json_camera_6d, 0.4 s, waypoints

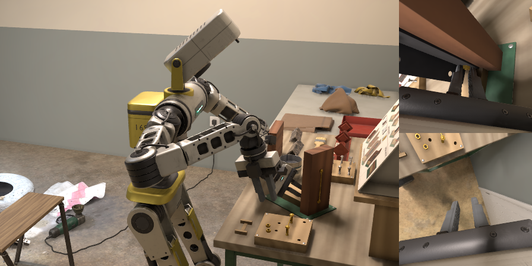R 186 173 1348, 30 92 25, 85 -14 -51, 24. L 376 219 1756, 85 53 5, -52 85 -11, 12. Base. Camera 1667, 0 -94 -33
{"right": {"position": [0.186, 0.173, 1.348], "rotation": [0.435, -0.363, 0.824, 0.849, -0.140, -0.510], "gripper": 0.024}, "left": {"position": [0.376, 0.219, 1.756], "rotation": [0.096, -0.065, -0.993, -0.520, 0.848, -0.105], "gripper": 0.012}, "base": [0.000, 0.000, 0.000]}

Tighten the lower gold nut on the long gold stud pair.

{"right": {"position": [0.187, 0.173, 1.348], "rotation": [0.435, -0.363, 0.824, 0.849, -0.139, -0.510], "gripper": 0.024}, "left": {"position": [0.377, 0.221, 1.756], "rotation": [0.061, -0.009, -0.998, -0.460, 0.887, -0.036], "gripper": 0.007}, "base": [0.000, 0.000, 0.000]}
